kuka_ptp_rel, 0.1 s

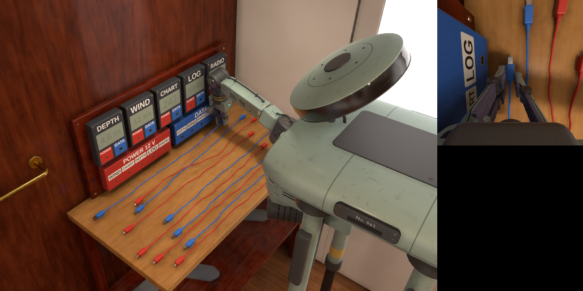R joints 63 84 -72 61 63 -95 83, 792 -428 839, 10 -24 -96, -99 -2 -10, 14. Torso joints 614. Base. Camera -122 740 1832, 50 -62 -61, -78 -63 0

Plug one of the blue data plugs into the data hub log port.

PTP_REL {A1 0.71, A2 1.04, A3 -1.65, A4 2.38, A5 -1.19, A6 -1.80, A7 -2.37}
GRIP(0.1)
